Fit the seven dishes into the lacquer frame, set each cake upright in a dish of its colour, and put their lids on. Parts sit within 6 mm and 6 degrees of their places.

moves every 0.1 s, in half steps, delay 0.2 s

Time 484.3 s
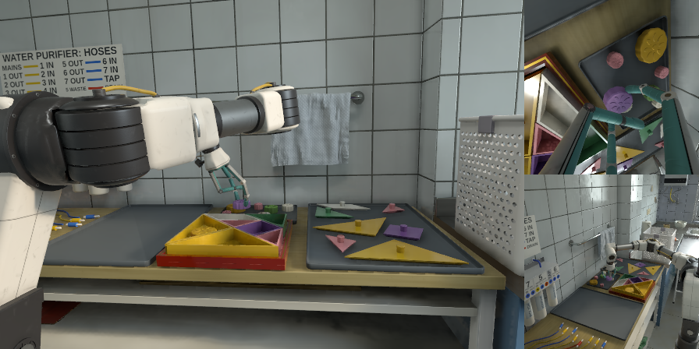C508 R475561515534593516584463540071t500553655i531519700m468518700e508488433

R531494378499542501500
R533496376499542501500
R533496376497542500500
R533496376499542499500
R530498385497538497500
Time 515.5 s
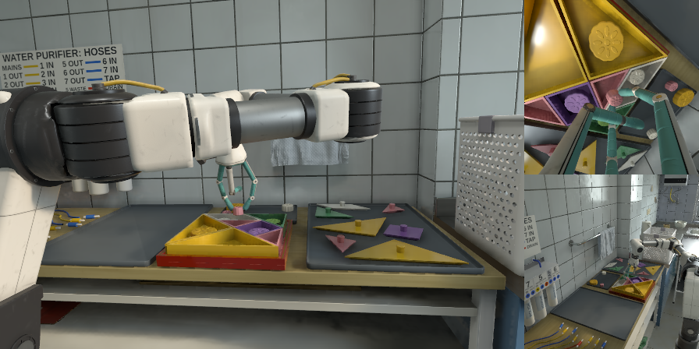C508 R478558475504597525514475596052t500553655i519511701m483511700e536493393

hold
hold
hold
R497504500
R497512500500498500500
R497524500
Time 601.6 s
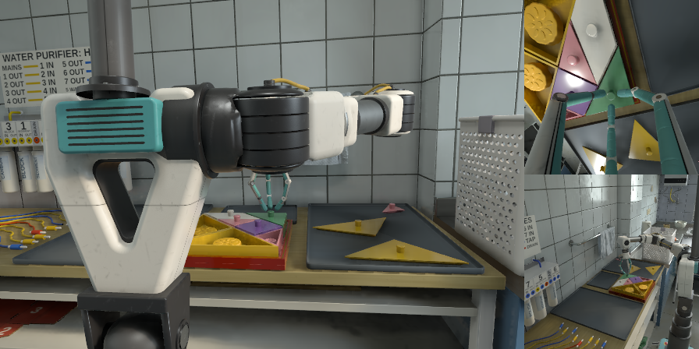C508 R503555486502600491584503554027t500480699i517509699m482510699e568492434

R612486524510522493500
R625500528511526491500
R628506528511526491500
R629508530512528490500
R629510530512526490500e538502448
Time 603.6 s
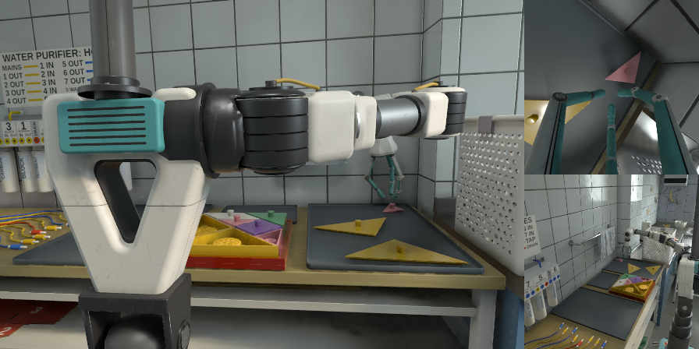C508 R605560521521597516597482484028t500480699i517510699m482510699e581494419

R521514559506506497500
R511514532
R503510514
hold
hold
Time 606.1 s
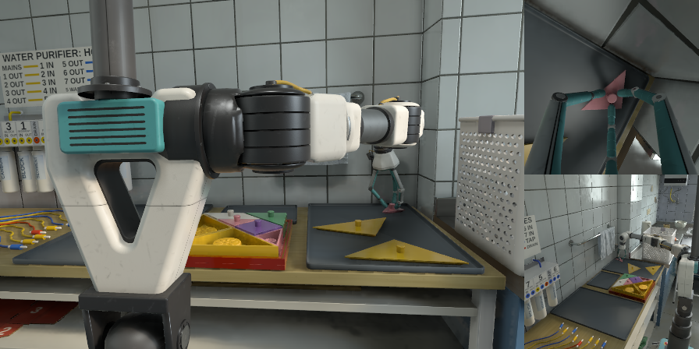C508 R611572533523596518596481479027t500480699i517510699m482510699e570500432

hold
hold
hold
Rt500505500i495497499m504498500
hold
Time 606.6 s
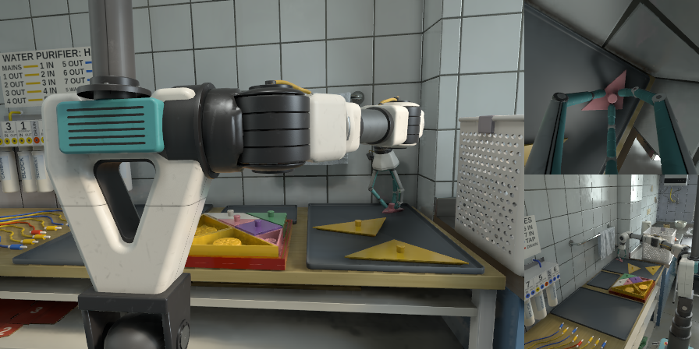C508 R611572533523596518596481479028t500480699i518510700m482510699e570500433

Rt500505500i495497500m504498500
Rt500504500i501500500m504498500
Ri501500500m504498500
R497498497t500502499i494497498m504498498
Rt500506498i487493496m510495496
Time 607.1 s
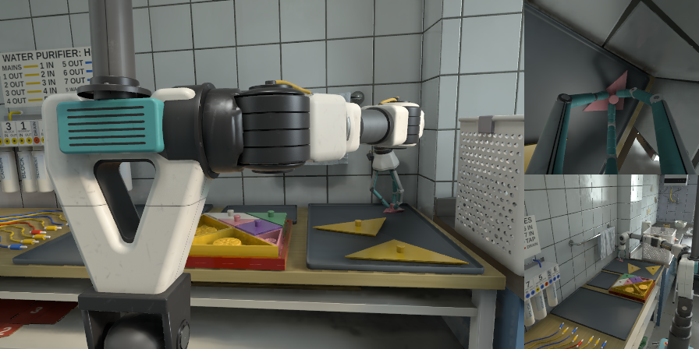C508 R611573533523596518596481479015t500488699i515508699m488507699e570500433

Rt500509496i483491494m514492494
R497492497
R496482496i485493495
R496462496501502499500m513494495
R494440492m514494495
R482428475502512504500
R462430444502528510500i485492494m515494494
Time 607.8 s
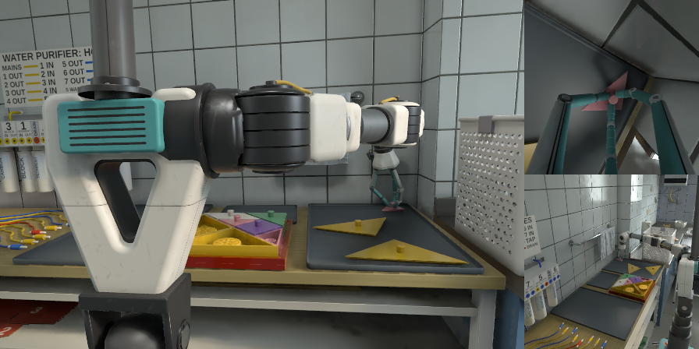C508 R611570533523596518596481478013t500490698i513507699m488506699e571498432

R439444417503548514500t500510497i482491493m517492494
R420460401503562517500t500511496i480489492m519491492
R407472400503570520500t500512496i479489491m520491492
R397480405502574521500e538498443
R392486408500578520500e529494453
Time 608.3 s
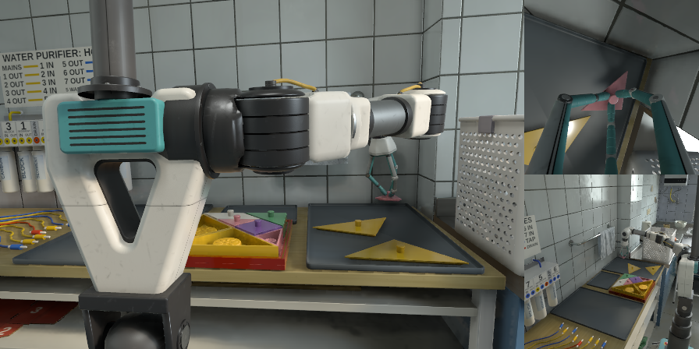C508 R601558520520597515587489452013t500490698i513507699m488506698e582494418

R389488411499580518500e522498463
R386488413498580517500
R386490413498580517500
R385490415496580516500
R386490413495582514500
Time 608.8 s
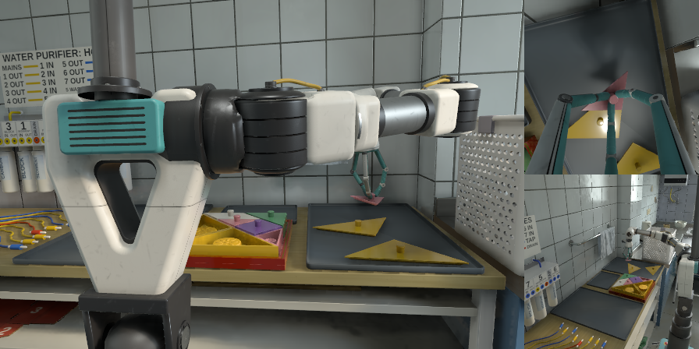C508 R578556501514599507549499413012t500490698i513507699m488506699e587493408

R386490413493582513500
R388490415492582512500
R388490415490582510500
R388490415490582507500
R388490415489582506500e500500500
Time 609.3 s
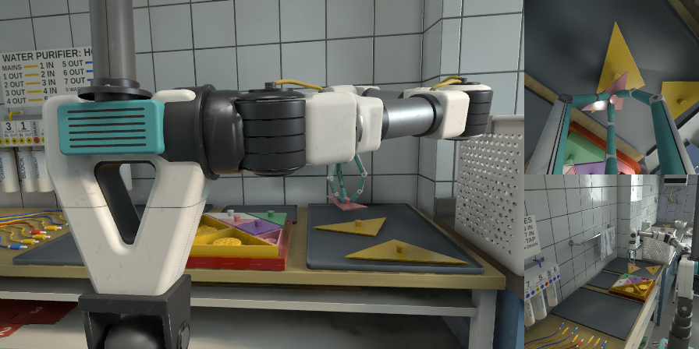C508 R554554483506600498492499400012t500490698i513507699m488506699e588494405

R388490415489582506500e499496501
R389490413487582505500
R389490413486582503500
R391490415483580500500m521492492
R389492416483580500500
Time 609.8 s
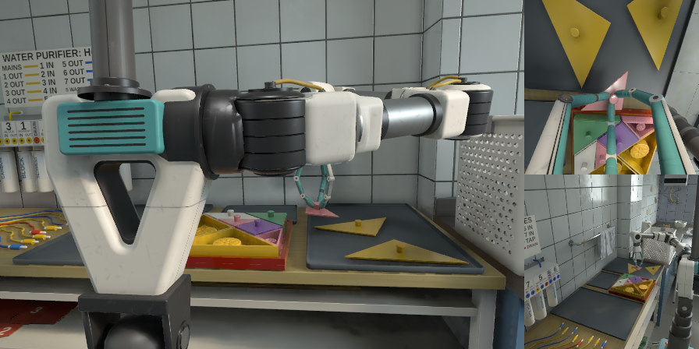C508 R530553465498599490438491422012t500490698i513507699m488506699e588494406

R393498420483576498500
R404506427483570498500
R424518441486556497500
R448528459490538499500e497508506
R470526477494522500500e503506497
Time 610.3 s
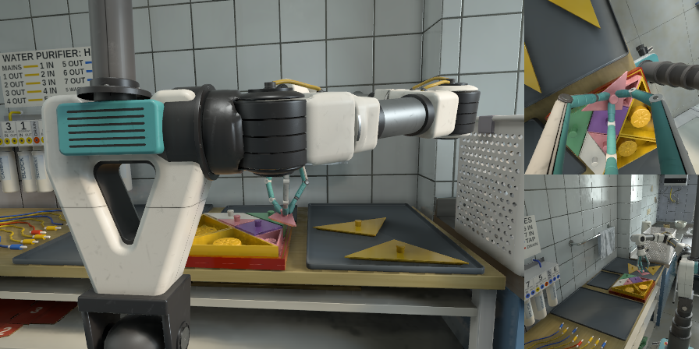C508 R507553449491598482407486467012t500490698i513507699m488506699e585494412

R486518489
Rt499508497i481491492m517494493
R497500497t499505499i484493494m514495495
hold
Rt499506498
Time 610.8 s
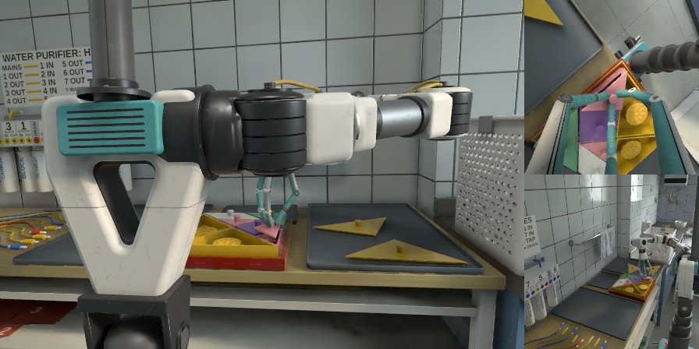C508 R502557445489597480403485480013t500490698i513507699m488506699e585495413

Rt499507498m515496495
hold
hold
hold
R499498499
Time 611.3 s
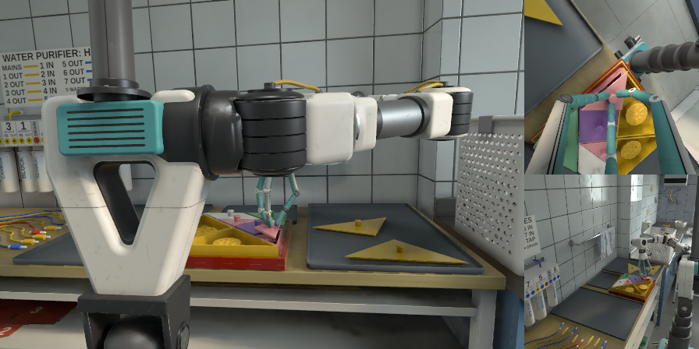C508 R502557445489597480403485480013t500490698i513507699m488506699e585495413

R500500500
hold
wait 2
R497500500497498500500
R499504501494496500500
R497512503490494502500
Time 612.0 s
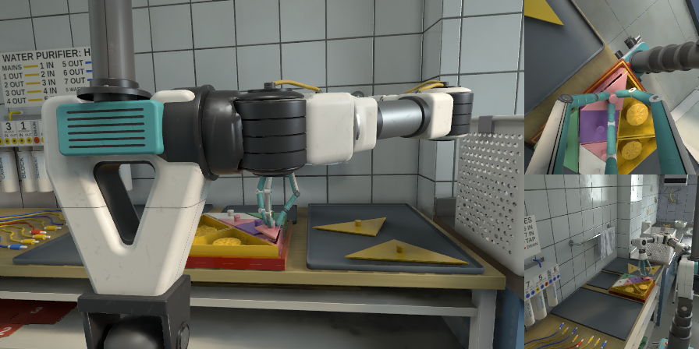C508 R503558445489597479403485480013t500490698i513507699m488506699e585495413

R499520504489492503500
R499522501
R500520500
R499512499
hold
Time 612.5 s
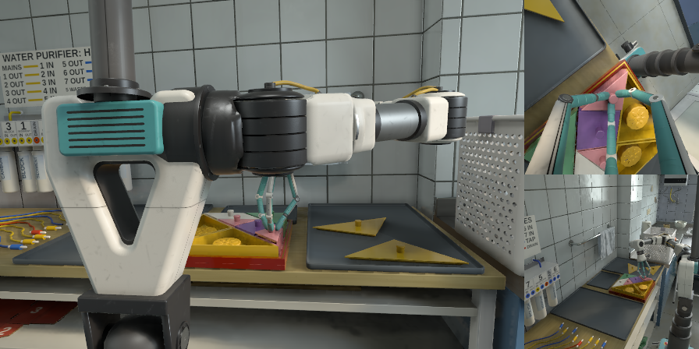C508 R503561445488596473404482477013t500490698i513507699m488506699e584497415

hold
Rt499507497i483492493m516495494
Rt499509497i481491492m518494494
Rt499511496i479490491m520493493
Rt500505498i489495496m510496497
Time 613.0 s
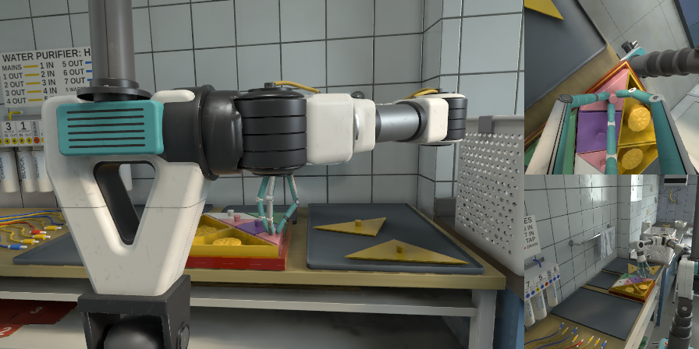C508 R503562445488596473404482477013t500490698i513507699m488506699e584498415

Rt500499500i500500501m499500500
Ri501500500
Rt500499500i501501500m499501500
Rt500498500i501501499m499501500
Rt500497500i502501500m498502500
Rt500494501i503502500m496503500
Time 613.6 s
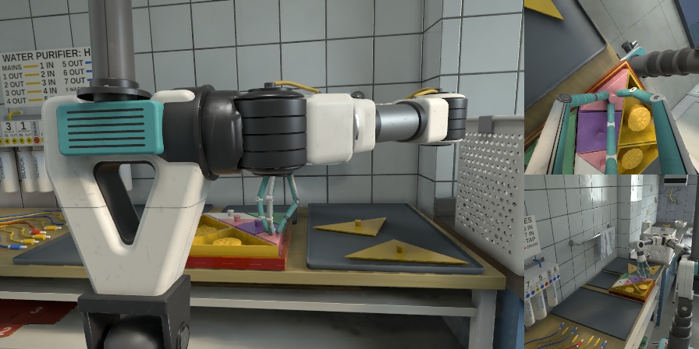C508 R503562445488596473404482477018t500487698i516508699m486507699e584498415

Rt500494501i502502500m497502500
Rt500495501
Rt500496501m500501500
R497494497t500496501
R497486497t500495501
R497470497
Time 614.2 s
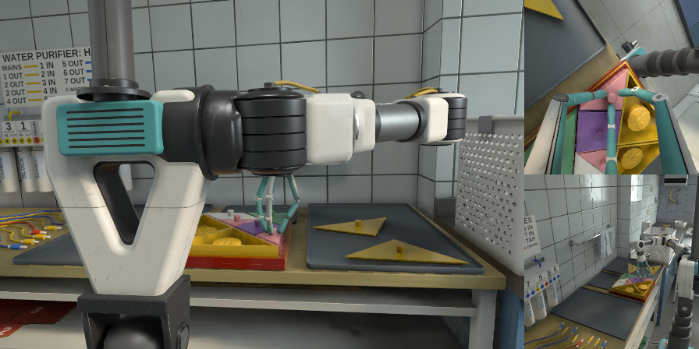C508 R503562445488596473404482477026t500482699i518510699m483510699e584498415

R499448499t500499500m499500500
R514438497503496500500t500502500
R545438493506490500500
R579452487510482501500
R607472481513476501500
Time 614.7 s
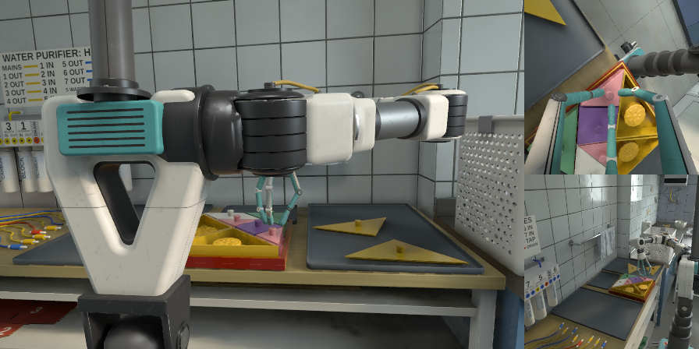C508 R504554445488596474405482476029t500479700i518510699m482510699e585495413

R621486480516472501500
R627494480516472498500
R630496480516470498500
R628498479516470498500
R628498479517470497500
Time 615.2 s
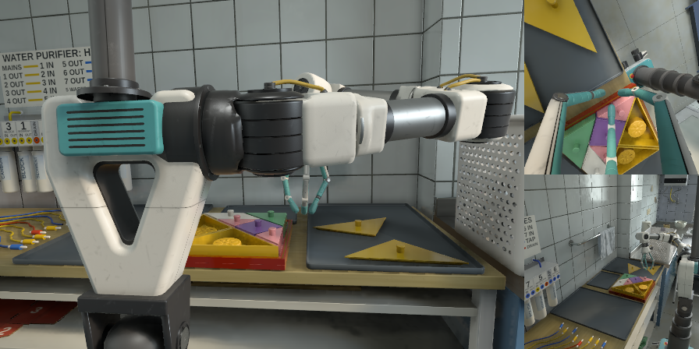C508 R528550442491598482411484458029t500479700i518510699m482510699e594496390

R628496479515470495500
R628496482515470495500
R628496482514470494500
R627504480514470494500
R624516480514472494500
